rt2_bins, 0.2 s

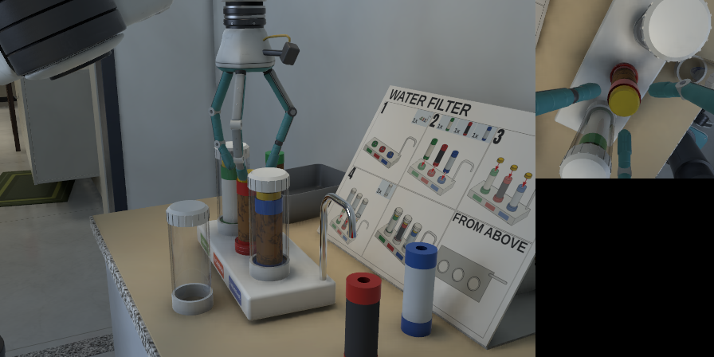R 490 -277 176, 0 0 -100, -100 0 0, 57, tips 0 -35 199, 30 17 199, -30 17 199. Base. Camera 235 -1075 409, 32 90 -29, 94 -34 -1

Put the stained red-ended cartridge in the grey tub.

0 128 128 118 128 128 126 182 128 131 128 126 127 128 130 127 128 128 128 128
